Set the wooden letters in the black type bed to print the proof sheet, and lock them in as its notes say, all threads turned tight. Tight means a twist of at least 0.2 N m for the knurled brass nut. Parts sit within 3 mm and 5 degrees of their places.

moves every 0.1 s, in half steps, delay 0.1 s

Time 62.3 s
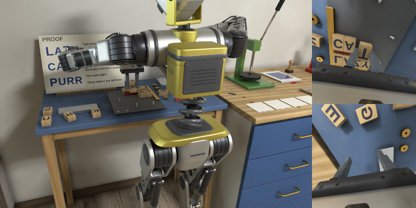C523 R537605592500600500403500477074e602533565 L472606541500600500405500469033e413562502

hold
hold
L497500500
L497508500
L500518500
L500530500
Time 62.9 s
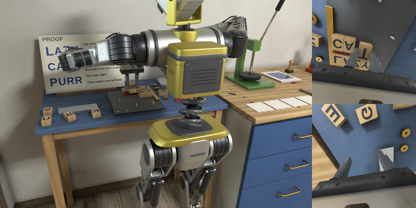C523 R538605592500600500403500477074e602533564 L472607541500600500405500469033e413562502

L500536500
L499530501
L500520503
L500510503
hold
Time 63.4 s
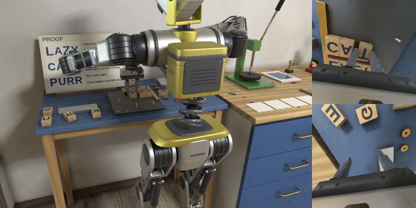C523 R538605592500600500403500477074e602533564 L472614542500600500405500469033e413565501

L499500501
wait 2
L500500500500500500510
L500500500500498500506
hold
L501498499500500500500
